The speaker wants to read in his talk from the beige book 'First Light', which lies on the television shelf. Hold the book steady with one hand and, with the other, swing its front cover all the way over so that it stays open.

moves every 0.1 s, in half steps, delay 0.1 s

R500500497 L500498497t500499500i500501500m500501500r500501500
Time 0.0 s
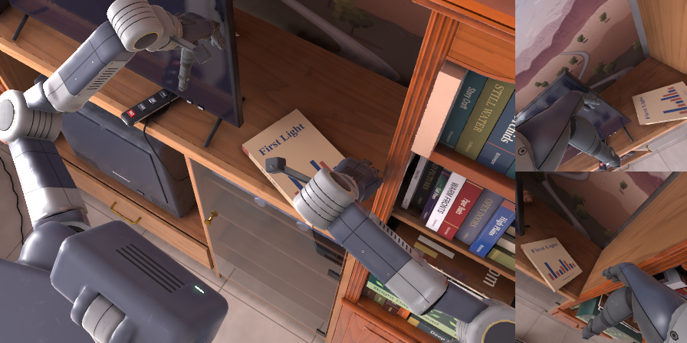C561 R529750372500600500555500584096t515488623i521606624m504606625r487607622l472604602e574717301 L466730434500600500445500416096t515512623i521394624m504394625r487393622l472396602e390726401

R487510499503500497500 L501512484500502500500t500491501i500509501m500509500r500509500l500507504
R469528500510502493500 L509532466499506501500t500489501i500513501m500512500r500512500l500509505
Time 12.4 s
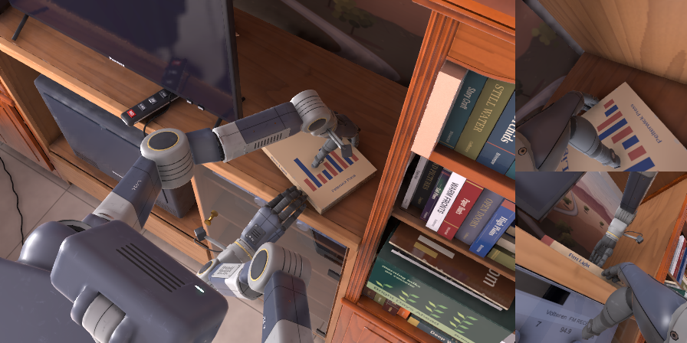C561 R505833407558553562542415533096t515488623i521606624m504607626r487607622l472604602e500766342 L536817435486599490419483444096t515512623i521394624m504394626r488393622l472397603e448757397

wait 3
Lm500502500
Rm499505499
Lm499502500
hold
hold
Rr501500500
Lm500501500
L497500494499502504500
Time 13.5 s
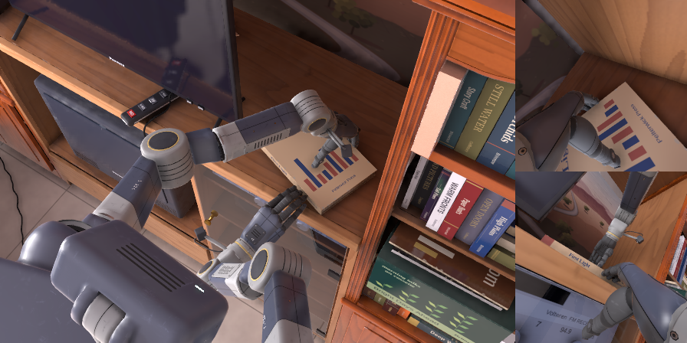C561 R505833407558553562542415533096t515488623i521606624m504606625r487607622l472604602e501766342 L536817435486599490419483444096t515512623i521394624m504394625r488393622l472397603e448757397

R504498501m500505500 L500496497496502507500
L501488499496502507500i501514503
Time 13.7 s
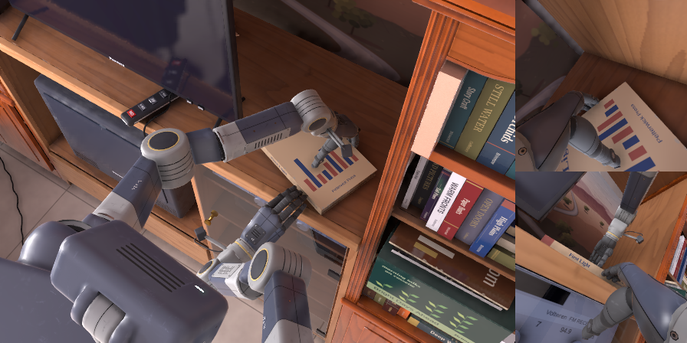C561 R505833407558553562542415533096t515488623i521606624m503606625r488607622l472604602e501766342 L536817435485598490419482444096t515512623i521395624m504394625r488393622l472397603e449756397

Rm501505500 L500482497496502507500m501500500
R506500500 L497472494496502507500m500499500
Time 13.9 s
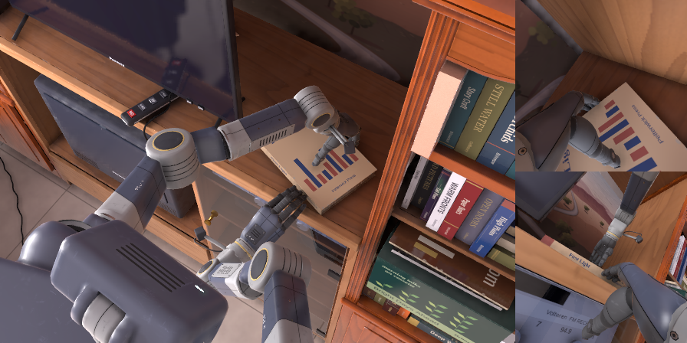C561 R505833407558553562542416533096t515488623i521606624m503606625r488607622l472604602e501766342 L536815436483598489419480444096t515512623i521397625m504395625r488393622l472397603e451755396

L496462493496504507500
L492454492494504508500i500510502
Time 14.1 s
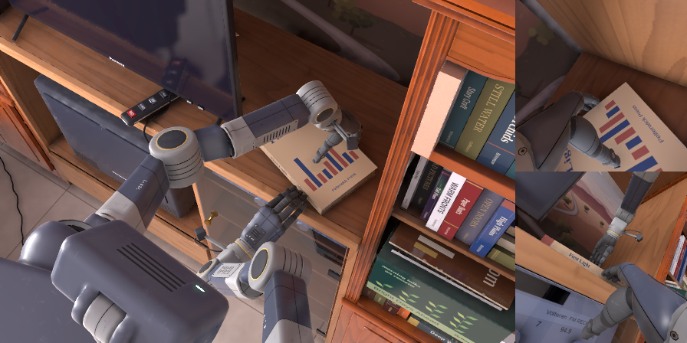C561 R505833407558553562542416533096t515488623i521606624m504607625r488607622l472604602e501766342 L536813436481597487420477445096t515512623i522399625m504394625r488393622l472397603e453753396

R504498501 L489446489493502510500
L486440486493502510500i499509502
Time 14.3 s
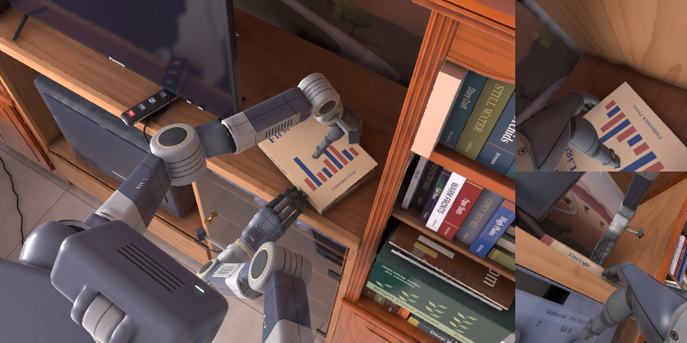C561 R505833407558553562542416533096t515488623i521606624m504607625r488607622l472604602e501766342 L536808435478597486420474447096t515512623i522400625m504394625r488393622l472397603e454750396

L480438483493504510500
R504498501 L475442480494504508500
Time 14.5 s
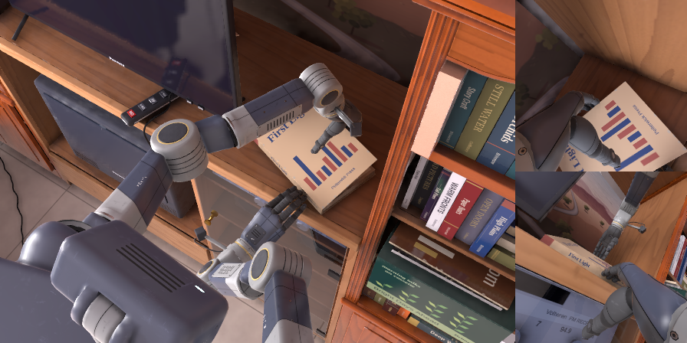C561 R505833407558553562542416533096t515488623i521606624m504607625r488607622l472604602e501766343 L534801435475595484420470447096t515512623i521402626m504394625r488393622l472397603e455746397

Rm500504500 L470450476e477480517
L472456477i500496499e469480520
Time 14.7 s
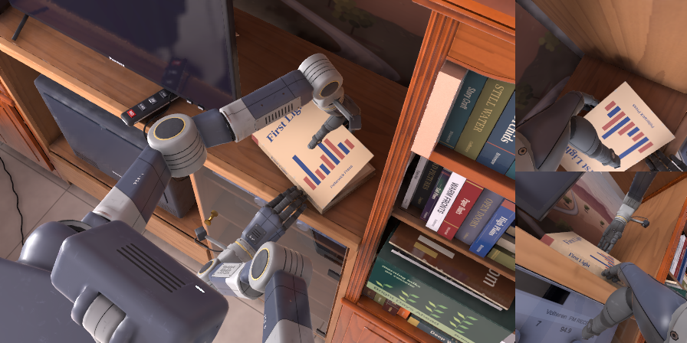C561 R505833407557554562542416534096t515488623i521606624m504607625r488607622l472604602e501766343 L532795433472594482421467449096t515513623i521407627m504394625r488393622l472397603e454744398

R503498500 L476468482i500489498e473492513
Rm500502500 L486482486500500500500i500488497e484496507
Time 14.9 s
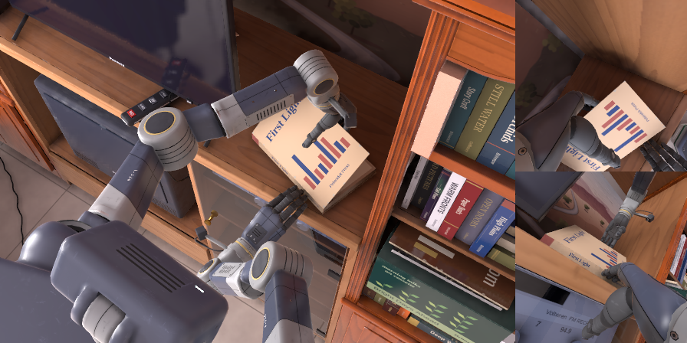C561 R505833408557554562543416534096t515488623i521606624m504608626r488607622l472604602e501766343 L528790430472594482420466450096t515513623i521407627m504394625r488393622l472397603e449742400

L494492492i500492498e496500501
Rm500501500 Li500497499e501500499
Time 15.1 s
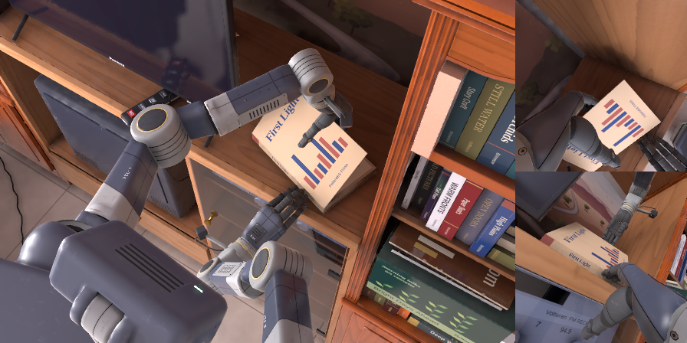C561 R505833408557554562543416534096t515488623i521606624m504609626r488607622l472604602e501766343 L527788429472594482420467449096t515513623i521397625m504394625r488393622l472397603e447742401

Rm500500499
hold
